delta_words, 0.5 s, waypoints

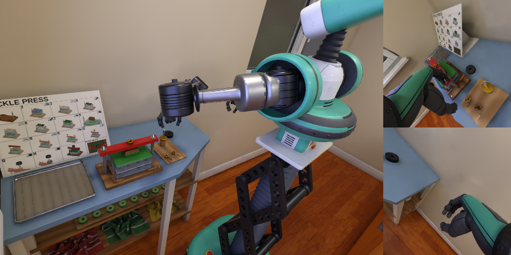R 339 565 1194, 0 100 -1, -77 0 64, 18, tips 15 30 125, 24 63 125, 6 63 126, -10 40 66, -21 39 60. L -24 514 851, 0 100 0, 94 0 33, 58, tips 15 -9 124, 24 -82 125, 6 -83 125, -10 -40 66, -21 -39 60. Base. Camera 718, 8 52 85, 99 -15 0

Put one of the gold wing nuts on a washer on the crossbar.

R right 0 open 1t500499500m500501500r500500500l500500500 L right 46 down 54 away 34 ccw 3 close 32t500483500i500515500m500515500r500500500l500500500 B500500500
